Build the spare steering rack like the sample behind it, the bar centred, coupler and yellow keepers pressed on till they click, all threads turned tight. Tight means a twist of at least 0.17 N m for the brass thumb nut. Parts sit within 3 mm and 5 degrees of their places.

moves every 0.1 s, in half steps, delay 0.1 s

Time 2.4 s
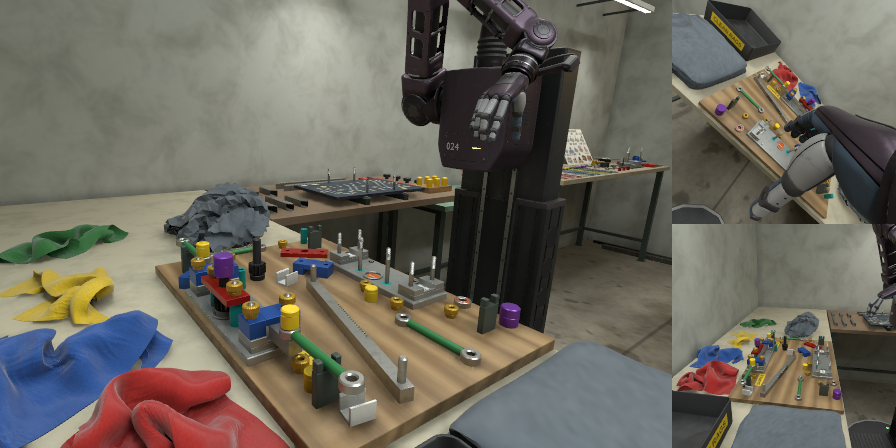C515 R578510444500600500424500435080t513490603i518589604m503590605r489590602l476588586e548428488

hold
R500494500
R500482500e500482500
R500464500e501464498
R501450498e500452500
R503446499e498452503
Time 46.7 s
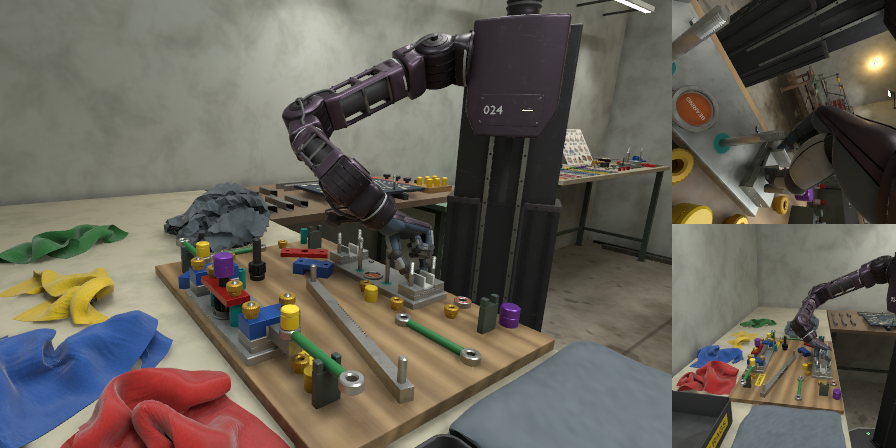C515 R538567415533590471578492562013t513521604i513554606m505538553r492536547l482535543e487507469

Rt500508498i500492498
Rt500507498i500494498
R503498499m500499501r500500501l500500501
hold
Rt500507499m500499502
R502500501500498500500
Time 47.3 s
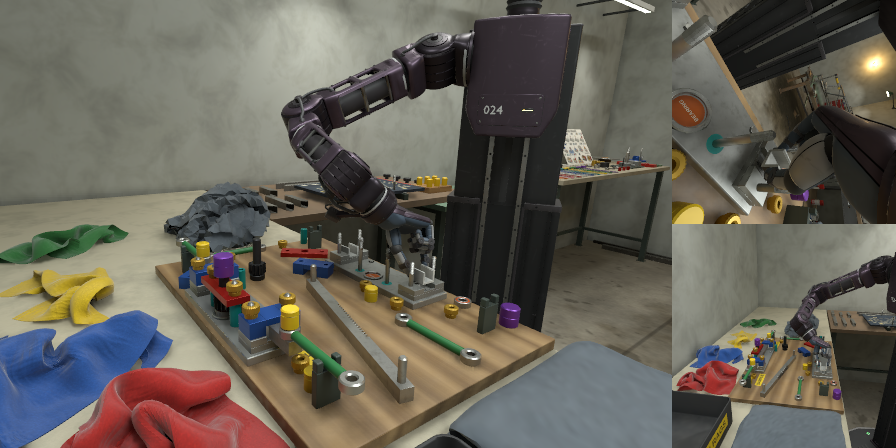C515 R538565415533590471578491562013t514521604i512555605m505537553r492536548l481535543e487506469

R502504501496494502500
R502506501496494502500
R501506503
R501504503500498500500
R500502500
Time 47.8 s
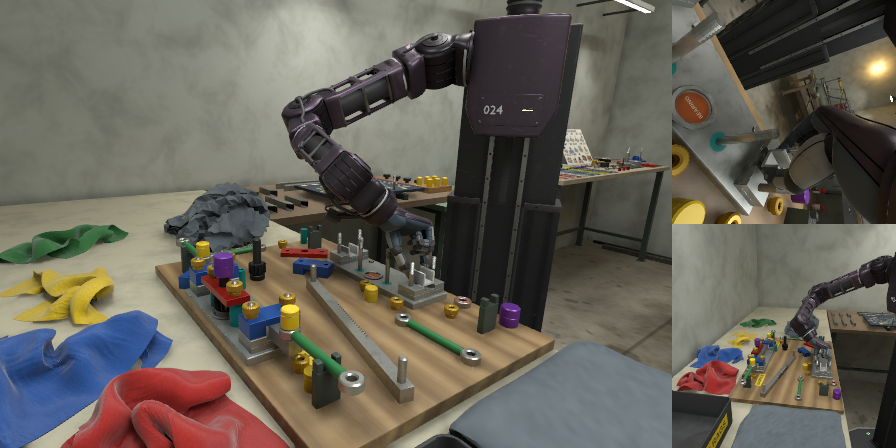C515 R538566415533590471576493564013t514521604i512555605m505537555r492536548l481535544e487507469

R500500496
R503500495
R505500496499502502500
R507500500
R506500501
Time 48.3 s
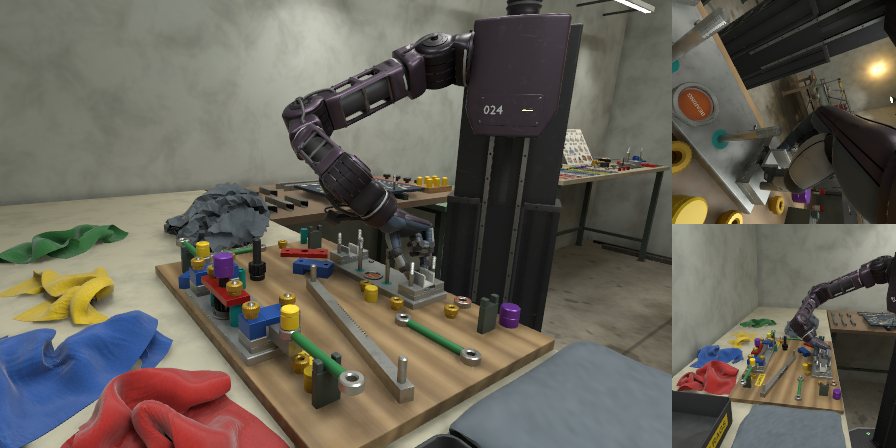C515 R538566414533590470576493564012t514521604i512555605m505537555r492536548l481535544e487507469

R505500503500498500500
R502502504
R501502506e497494501
R500500504
R498500503500502500500t499509498i501492498
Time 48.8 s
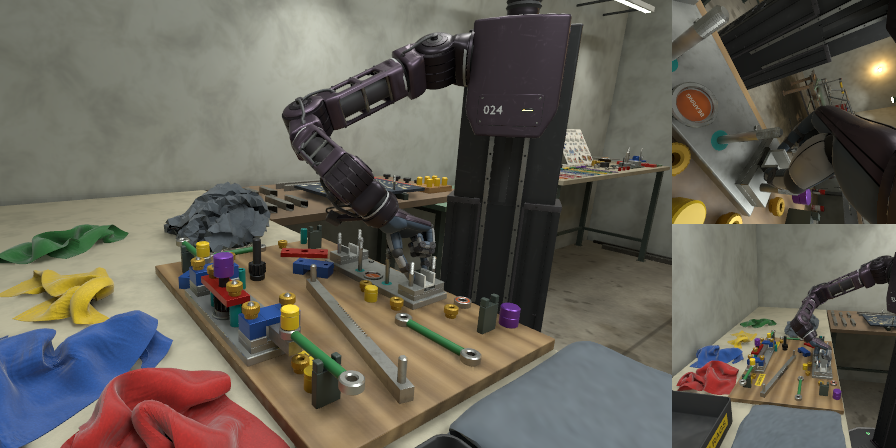C515 R538567415533590470576493565013t514520604i513555605m505537555r492536548l481535544e487507469

R498500499t499507498i501493499
R499500497
R502500497
R506500499i501492498l501500501
hold
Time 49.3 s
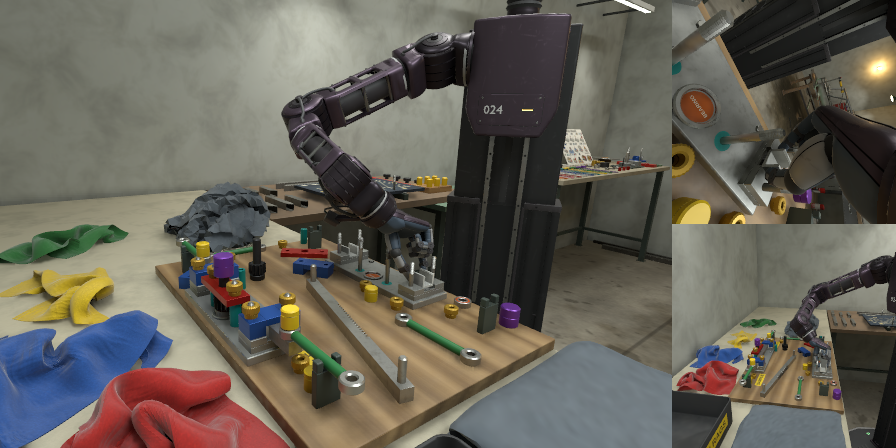C515 R537567415533590470576493564012t513521604i512556606m505537555r492536548l481535544e487506469

hold
R502502501500498500500
R502506501
R502508501
R503508499
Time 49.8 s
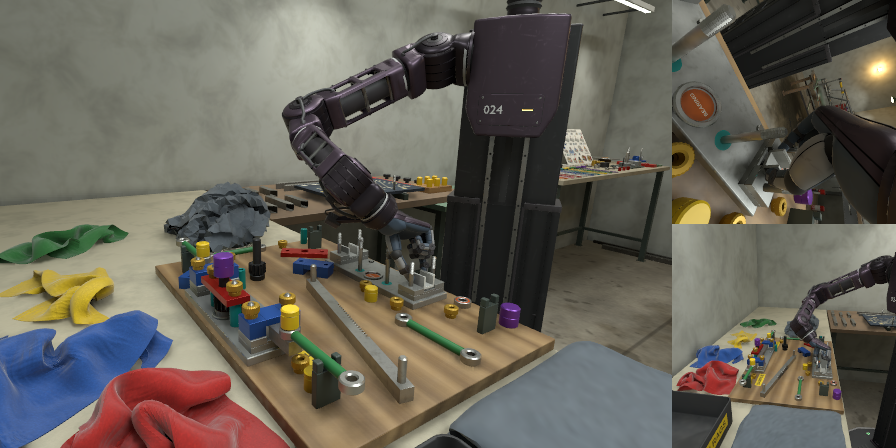C515 R538568415533590470576493565013t512521604i512555606m505537555r492536548l482535544e487507468

R503508499t501508499i502491498
Rt502510498i502489497m500501499l500500499
Rt502511498i502488497r500500499
Rt503512497i502486496
Rt503514497i502485495m500500499
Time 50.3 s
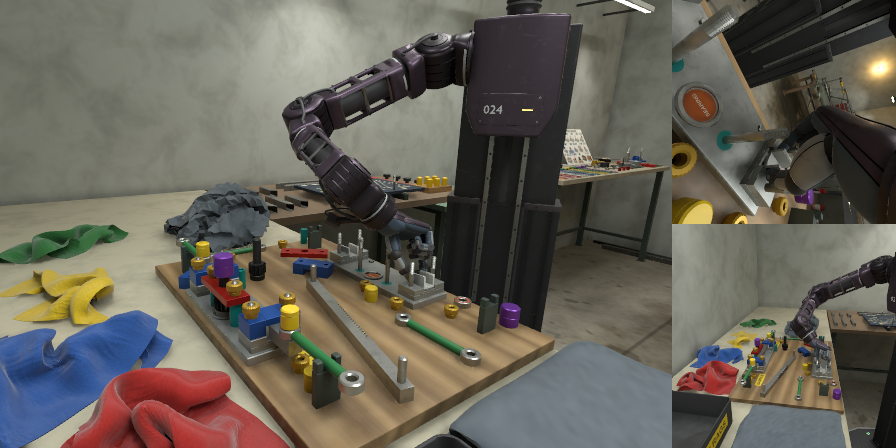C515 R537568415533590470576494565012t512521604i513555606m505538554r492536548l482535544e487507469

R504504500i502484495
R504492500
R503480499
R503480499t502513497i502488497
R502488501t501509498i501493498l500500499
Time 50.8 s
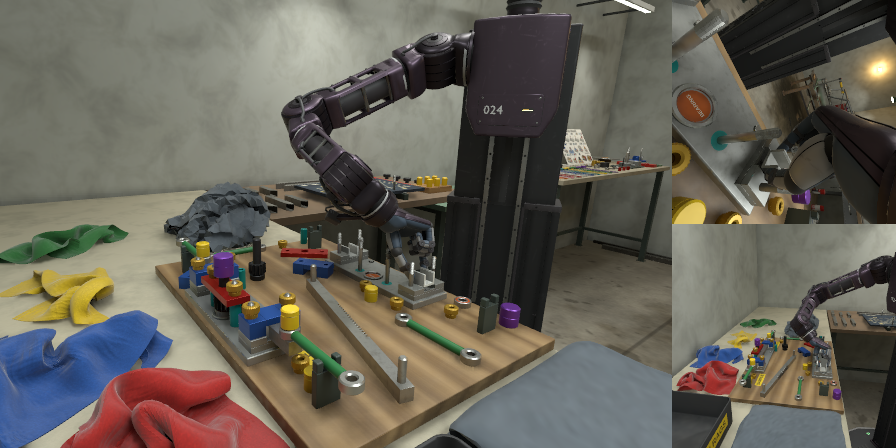C515 R538565415533590470576493565012t513521604i513554605m505537553r492536547l482535543e486506469

Rt501507499i501494499
Ri501493498m500500501r500500501l500500501
hold
R503504499502500501500t500507498m500500502
R506510499503502502500
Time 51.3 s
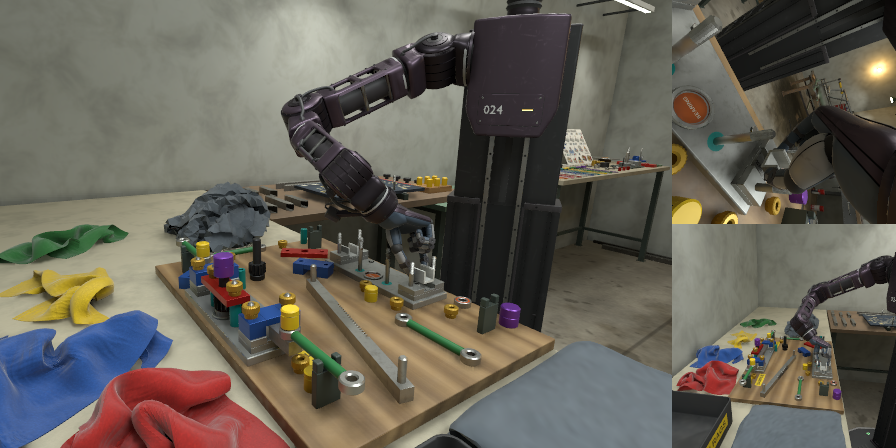C515 R538565415533590471576493565013t514520604i513555606m505537554r492536548l482535544e486506469

R506514499
R504512500
R502510501501500503500
hold
hold
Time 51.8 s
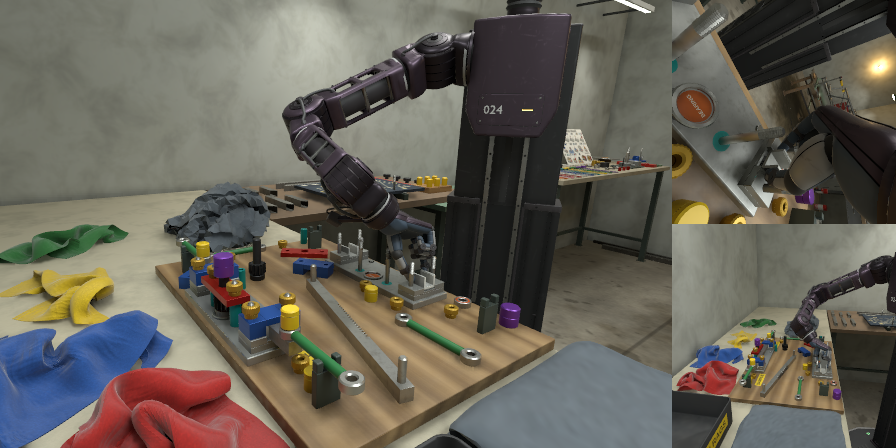C515 R538568415532591472576493564013t513520604i513555605m505537555r492536548l482535544e487507468

Rt501509498i501492498
Rt501510498i501490497m500500499l500500499
Rt502513498i502488497r500500499
Rt502514497i502487496
Rt502515496i502485495m500500499
hold
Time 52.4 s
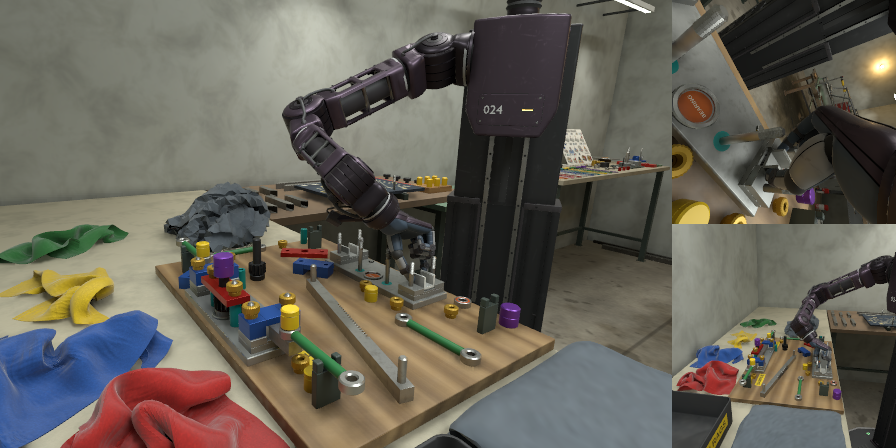C515 R538567415531591472577494564012t513521604i513554605m505537554r492536548l481535543e487507468

hold
Rt501508498i501493498
Rt500500501i500501500
Rt500498500i500502500
Rt500496500i500504500
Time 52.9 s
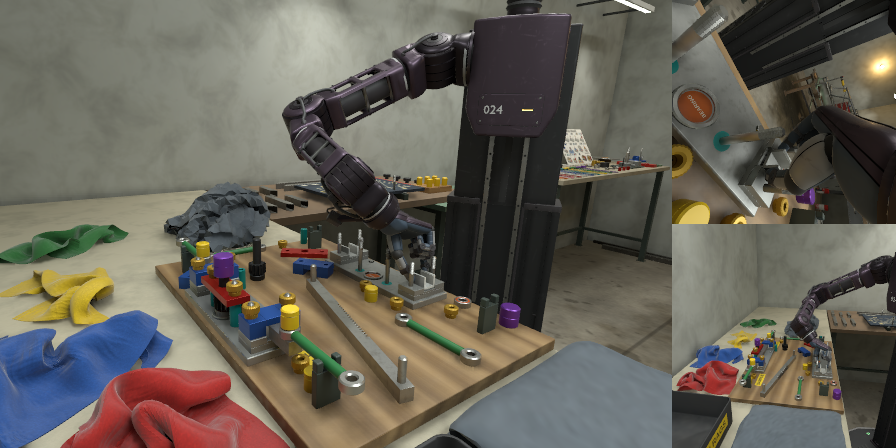C515 R538567415531591472577494564014t512520604i512556605m505537553r492536547l481535543e487507468

Rt500496500
hold
Rt501496500
Rt501495500
hold
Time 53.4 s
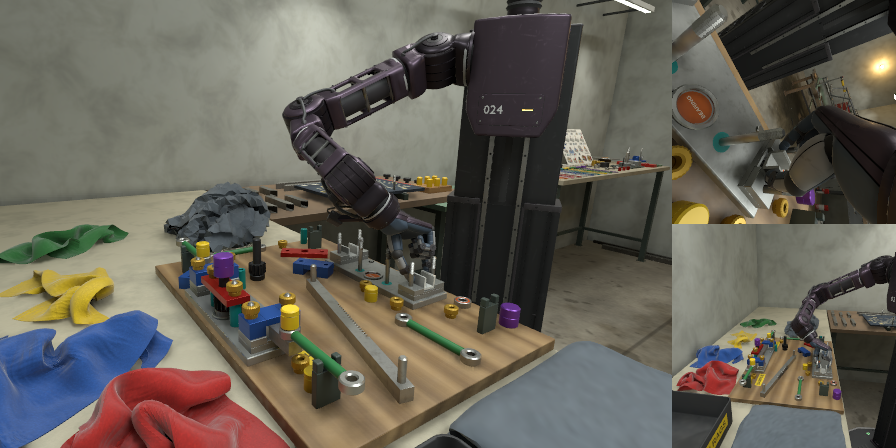C515 R538568415531591472576494564017t512519604i512559605m505537553r492536547l481535543e487507468

Rt501494501
hold
R501500498t501494501
R501500498t501493501
hold
Rt501493501
Rt501493501
R497500498t501492501
R495498497
Rt501492500
